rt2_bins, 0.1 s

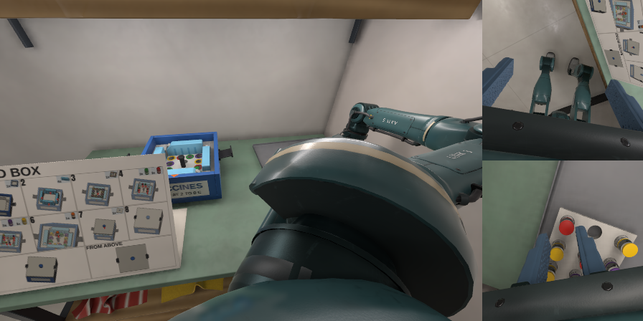R 26 -664 887, 4 19 -98, 96 -28 -2, 31. L 469 103 1190, 0 0 -100, 0 -100 0, 110. Base. Head -59 38. Camera 74 -74 1309, 41 -68 -61, -86 -51 0

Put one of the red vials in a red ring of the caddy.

0 130 127 121 128 128 128 183 128 128 128 128 128 128 0 128 128 128 128 128
